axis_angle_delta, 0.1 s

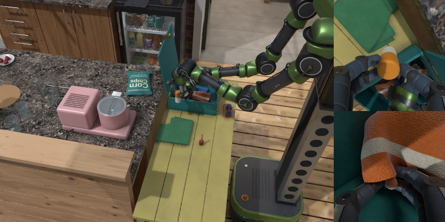R 642 -132 51, 28 0 -96, -88 -41 -25, 4, tips 0 -11 146, 12 13 146, -12 8 147. L 654 -12 214, 0 -1 -100, 74 -67 0, 24, tips 0 21 145, 12 -21 146, -12 -19 146. Base. Camera 441 1347 1472, 14 -68 -72, -98 -20 -1

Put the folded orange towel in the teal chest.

right position: 0.2 0.0 0.1; gripper: 0.0; thumb: 0.0 1.1 -0.8; index: 0.0 -0.6 -0.4; middle: 0.0 -0.6 -0.5
left position: 0.0 0.0 0.0; gripper: 0.9; thumb: 0.0 -1.0 -0.3; index: 0.0 1.0 -0.3; middle: 0.0 0.7 -0.2
base: 0.0 0.0 0.0
